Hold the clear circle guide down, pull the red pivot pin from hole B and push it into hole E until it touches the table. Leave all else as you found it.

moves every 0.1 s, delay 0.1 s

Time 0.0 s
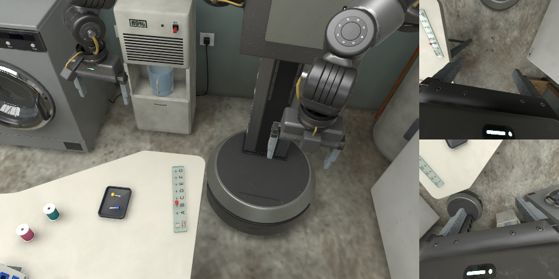C551 R436657408500600500402500520110e432560464 L552647354500600500598500480110e602549392

hold
R500502500 L500502500
R500507500e500508500 L500507500e500508500
R500515500e500516500 L500515500e500516500
R500522500e500522500 L500523500e500522500
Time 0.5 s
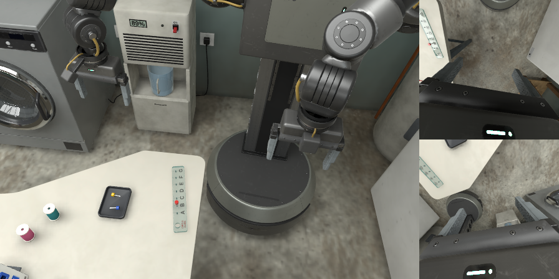C551 R436660408500600500402500520110e432563464 L552650354500600500598500480110e602552391

R500527500e499525499 L500528500e499524498
R500527500e499525498 L500527500e499524498
R500524500e499523499 L500524500e500523499
R501521500e500522500 L501521500e500521500
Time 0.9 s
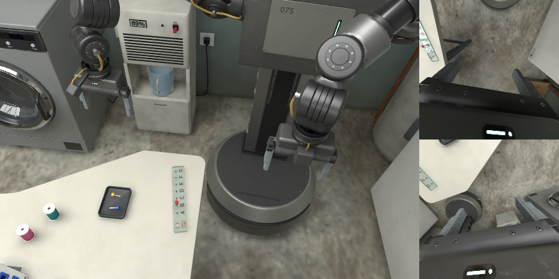C551 R436671408500600500402500520110e431573464 L552661354500600500598500480110e602562391

R501520500e500521501 L501520500e500521500
R500520500e501521501 L501520500e500521501
R500522500e500522500 L500522500e500522500
R500522500e500522500 L500521500e500522500
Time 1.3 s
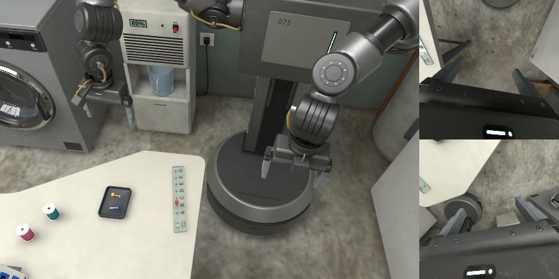C551 R436679408500600500402500520110e431581464 L552669354500600500598500480110e602570391

R500522500e500522500 L500522501e500522500
R500518500e501520501 L500518500e501520502
R501512500e502516503 L500512500e501516503
L500505500
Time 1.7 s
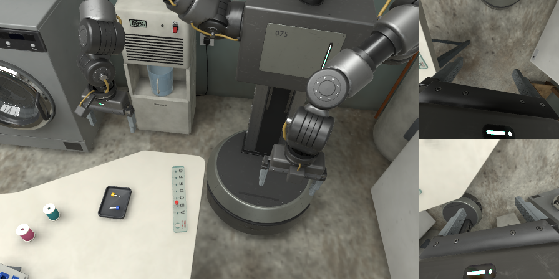C551 R436687408500600500402500520110e432589464 L552677354500600500598500480110e602578391

hold
hold
hold
hold
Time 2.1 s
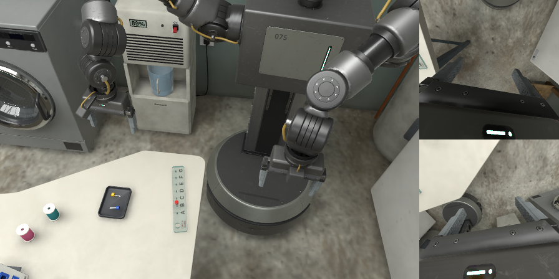C551 R436687408500600500402500520110e432590464 L552677354500600500598500480110e602579392

R508501492499496499460 L490502498501493504460
R517501482498491498460 L477504496502484508460
R527502470497485498460 L463507492504475513460
R534502461496481497460 L453509489507468516500
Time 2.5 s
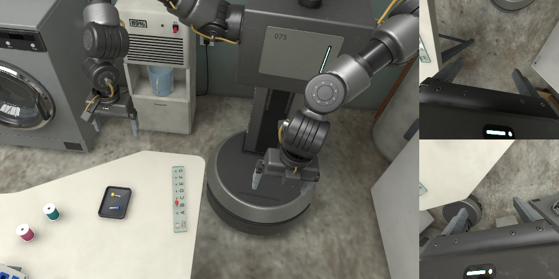C551 R442688402502600498400502509087e434589459 L544678352490600502600510499095e603583387

R541503455495477497460 L445510488510463518460
R544503452494475497460e513504462 L441511488513461519460
R545504451493475497460e511510462 L438512488517460520460
R545504451492475497472e509516462 L438513487520461520460
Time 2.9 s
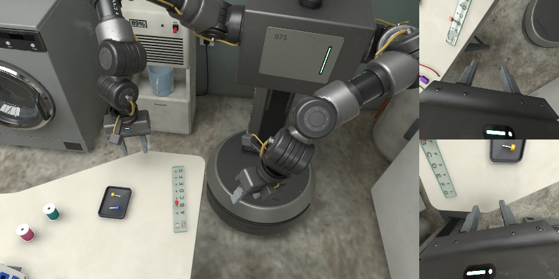C551 R461689380508599491404505472022e439590443 L517683347460591508576528558030e602600376

R546504450491475497500e513514462 L439514487523462519463
R545505451491476498500e518511462 L442515487524464518500
R541505456492478498500e517513465 L448516489524469517500
R534504463493481499500e513514471 L457515491522475514500
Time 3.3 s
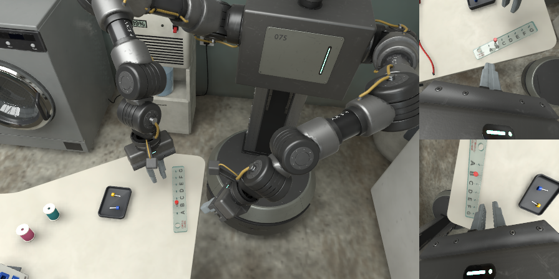C551 R478691362515598484418503442016e446595428 L495689343436576512535515592000e596623370

R526504472494485499500 L467514493518481511500
R518503480495490499500 L477511496513486508500
R512502488497494500500e504507491 L487508498508491505500
R506500493498497500500 L493504499504496503500
